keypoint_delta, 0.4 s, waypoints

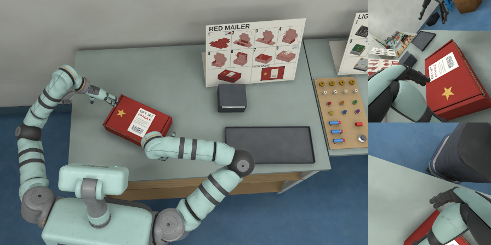R -47 1224 379, 34 64 69, -28 77 -58, 81, tips 13 -11 103, 18 89 104, 4 89 106. L -318 1228 558, 3 100 0, -99 3 10, 81, tips 12 11 103, 17 -86 105, 3 -89 106. Base. Camera 1395, 1 93 36, 100 -1 0

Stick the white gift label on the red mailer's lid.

done
